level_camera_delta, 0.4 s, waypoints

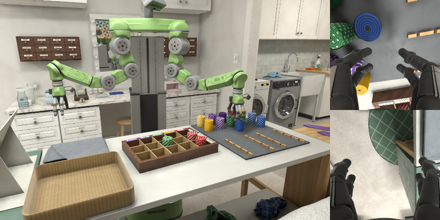R -634 358 1290, 0 100 0, 22 0 -98, 126, tips 18 -74 147, 18 74 147, -18 74 147, -18 -74 147. L 432 420 1304, -1 100 -1, 20 -1 -98, 51, tips 18 33 147, 18 -33 147, -18 -33 147, -18 33 147. Base. Camera 535, 0 27 96, 100 1 0

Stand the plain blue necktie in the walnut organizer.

R500500500500500500500t500500500i500500500m500500500r500500500 L549504547501471499499i500501500m500500500r500500500 B500500500
